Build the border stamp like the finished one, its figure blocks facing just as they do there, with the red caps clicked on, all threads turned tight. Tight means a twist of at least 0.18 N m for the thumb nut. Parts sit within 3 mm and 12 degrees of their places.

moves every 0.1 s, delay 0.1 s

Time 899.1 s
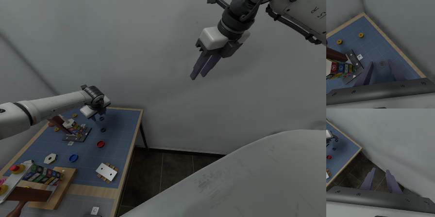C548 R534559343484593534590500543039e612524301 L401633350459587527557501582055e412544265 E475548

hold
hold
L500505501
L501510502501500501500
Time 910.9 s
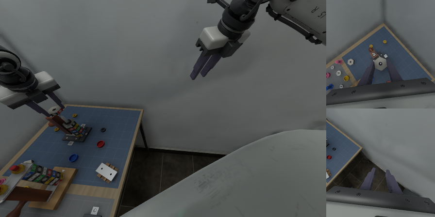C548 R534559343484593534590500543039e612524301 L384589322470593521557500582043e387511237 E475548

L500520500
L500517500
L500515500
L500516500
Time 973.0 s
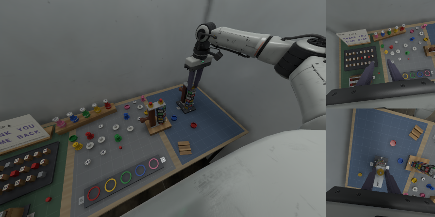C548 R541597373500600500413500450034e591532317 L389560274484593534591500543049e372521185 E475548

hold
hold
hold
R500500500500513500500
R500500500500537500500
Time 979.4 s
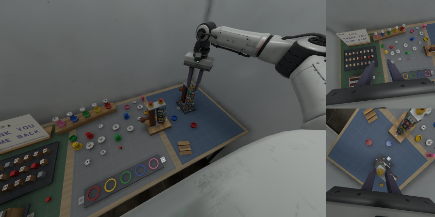C548 R541596374500600500410500543034e591531317 L389559274484593534591500542049e372521185 E475548

R500500500500442500500
R500499500500443500500
R500500500500456500500
R501501500500479500500
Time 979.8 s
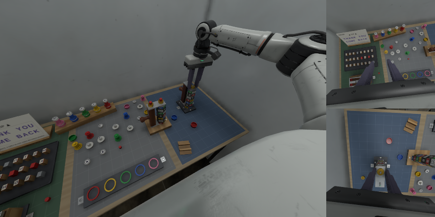C548 R541595374500600500409500460034e591530317 L389558274484593534591500543049e373520186 E475548

hold
hold
R500500500500500500500
hold
hold
R500500500500500500466
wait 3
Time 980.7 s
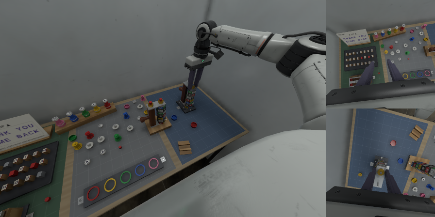C548 R542596374500600500413500450034e591531317 L389558274484593534591500543049e373520186 E475548

hold
hold
R500500500500513500500
R500500500500537500500
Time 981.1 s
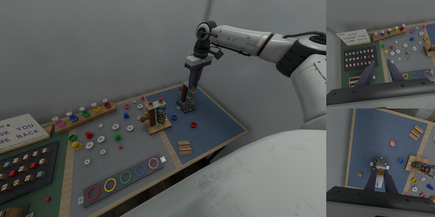C548 R541596374500600500413499450024e591531317 L389558274484593534591500543049e373520186 E475548

R500500500500553499500
R500500500500557499500
R500500500500557500500e500496500
R500499500500557500500
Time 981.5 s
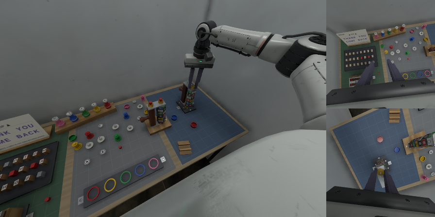C548 R541596374500600500402500518024e591531317 L389558274484593534591500543049e372520186 E475548

R499499500500557500500
R499499500500557500500
R499499500500558500500
R499499501500558499500
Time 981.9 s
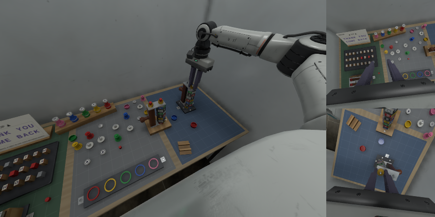C548 R542596373499600500450500587024e591530317 L389559274484593534591500543049e372520186 E475548

R499499501500557499500
R499499501500557500500e499496500
R499499501500558500500
R499499502501559500500
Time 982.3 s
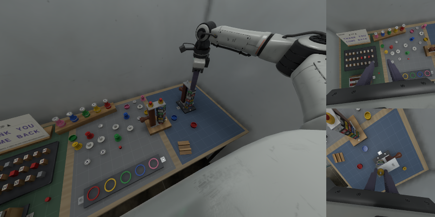C548 R542596373500600499534501594025e591530317 L389559274484593534591500543049e372520186 E475548

R500499501501559500500
R501500500500558500500
R500500500500559500500
R500500500500559499500e499496500
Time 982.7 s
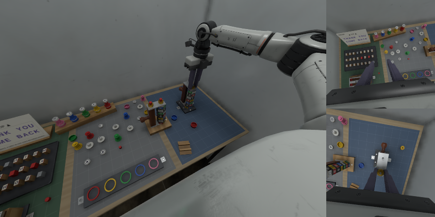C548 R541596373499600500594501534026e591530317 L389559274484593534591500543049e372520186 E475548

R500500500500545499500
R500500500500522500500
R499500500500506500500
hold
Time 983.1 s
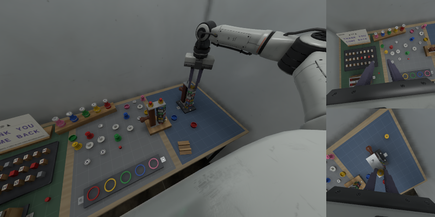C548 R542596374500600500596500472025e591529317 L389559274484593534591500543049e372520186 E475548

hold
R499500500500517500500
R499500500500534500500
R499500500500540500500
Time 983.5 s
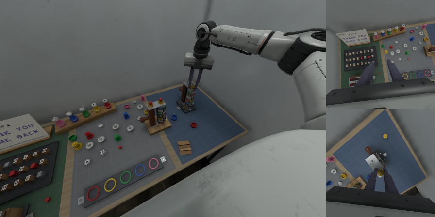C548 R542596374500600500592500461025e591529317 L389559274484593534591500543049e372520186 E475548

R499500500500541500500
R499500500500541500500
R499500501500538500500
R499500501500524500500
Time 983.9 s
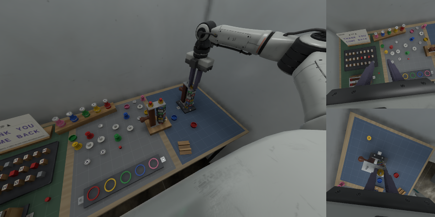C548 R542596373500600500554500416025e591529317 L389559274484593534591500543049e372520186 E475548

hold
hold
R499500501501501500512
hold
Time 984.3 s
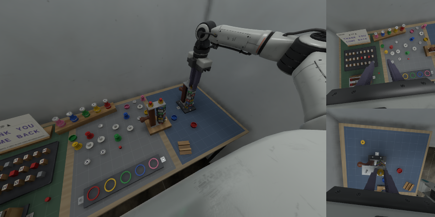C548 R542596373500600499536499407025e591529317 L389559274484593534591500543049e372520186 E475548

hold
hold
R500497500
R501485500500498500500e500492499
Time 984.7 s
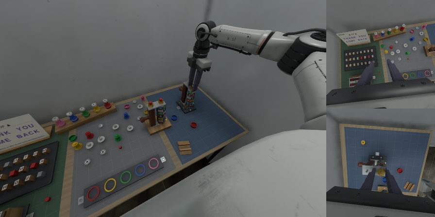C548 R541596374500600500535500407037e591529317 L389559274484593534591500543049e373520186 E475548

R505474501500494499500e500487498
R524480503502485496500
R544495505504477493500
R552510508505471492500
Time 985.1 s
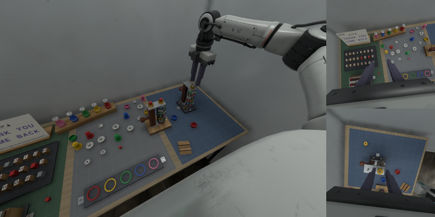C548 R546588374503600502546500411037e593525316 L389559274484593534591500543049e373520186 E475548

R550519511506468492500
R544525514508467493500
R537527517509466494500
R527531523509466495500
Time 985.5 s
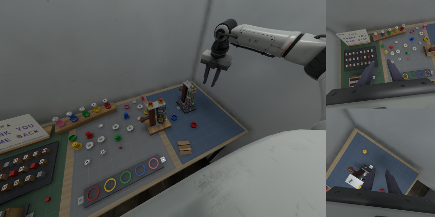C548 R567595379510598515581500442037e605529308 L389559274484593534591500542049e373520186 E475548

R515534528510466497500
R502535532511466498500
R490535535511466499500e497509504
R478534537511467501500e487509512
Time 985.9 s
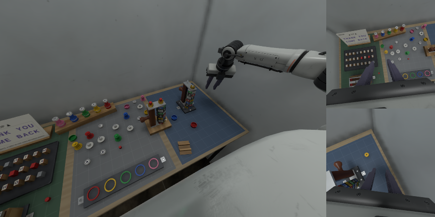C548 R575610391503594534600500490037e610535304 L389559274484593534591500542049e372520186 E475548

R470533538510469502500
R466531536509474503500
R465528533507481503500
R471522526504490502500
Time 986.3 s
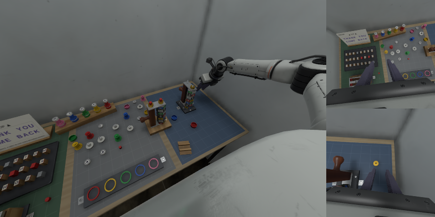C548 R564625407483588544593500536037e601541311 L389559274484593534591500543049e372520185 E475548

R479516517
R489508508
R496502502
hold
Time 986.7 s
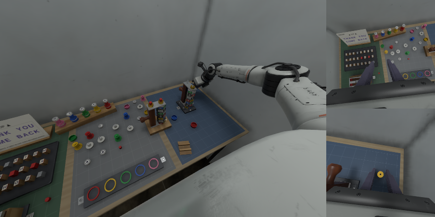C548 R555632415478587545590500544037e590548317 L389559274484593534591500543049e373520185 E475548

R499500500
hold
hold
R499500501
hold
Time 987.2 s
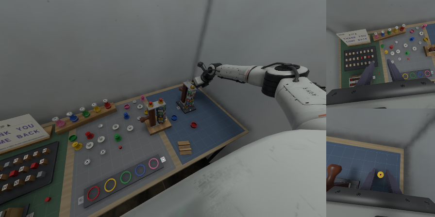C548 R555632415478587545590500544037e590548317 L389559274484593534591500543049e372520186 E475548

hold
hold
R502502498500492500500
R503505496500484499500
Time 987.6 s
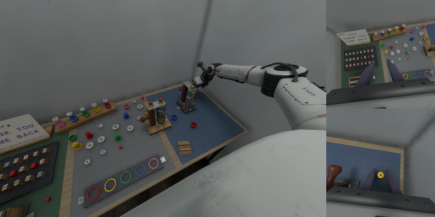C548 R554632415477587544589500546037e590548317 L389559274484593534591500543049e373520186 E475548

R503508497500488500500
R501509499500496500500
R500509500
R499508501
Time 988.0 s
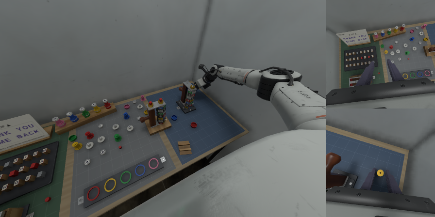C548 R556636414472587541582500557037e589552317 L389559274484593534591500543049e372520186 E475548

R500506500
hold
hold
hold
R500499501500500500463
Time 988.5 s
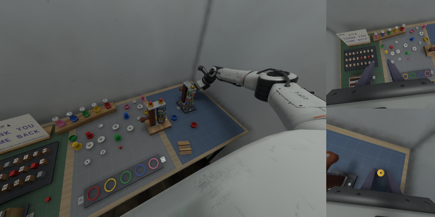C548 R555638414472587541582500557037e588553317 L389559274484593534591500543049e373520186 E475548

hold
R500500500
hold
R500498500
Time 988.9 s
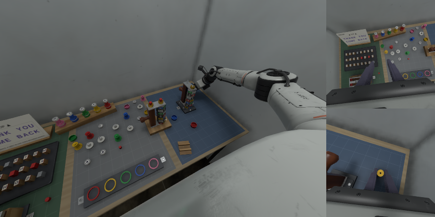C548 R555638414472587541582500557024e587553317 L389559274484593534591500543049e373520186 E475548

R500484500500501500500
R500466500500503500500
R500451499500506500500
R498443497500509500500
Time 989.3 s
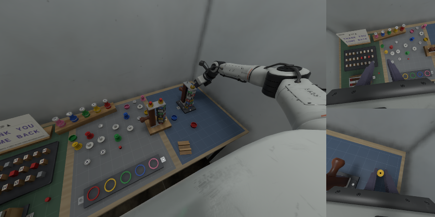C548 R555627414473587542584499554024e591548316 L389559274484593534591500543049e372520185 E475548

R496440495499512500500
R494440492499513500500
R491441487500514500500e511471492
R488444481500514501500
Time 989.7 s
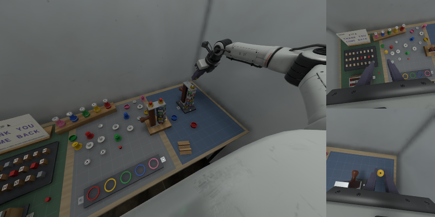C548 R553601411481587546592499538024e598536313 L389559274484593534591500543049e373520185 E475548

R482451472499514501500
R476461464499513500500
R472479459500511500500
R470496457499508500500
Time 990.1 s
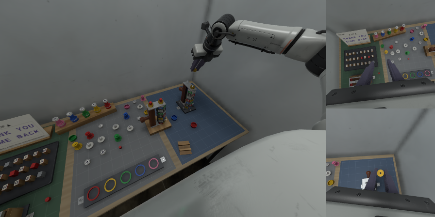C548 R545581398491586550598500519024e602526310 L389559274484593534591500543049e373520186 E475548

R476508465499504500500
R484513477
R492511489
hold
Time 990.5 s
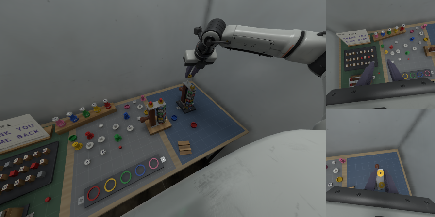C548 R536584384494586550599499513024e603526309 L389559274484593534591500543049e373520186 E475548

hold
hold
R499504504
R499508508
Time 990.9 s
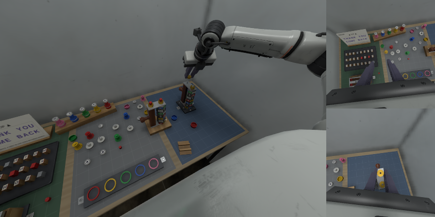C548 R536584384493587550599500513024e603526309 L389559274484593534591500543049e373520186 E475548

R500510506
R500509502
R500508500
R500508499
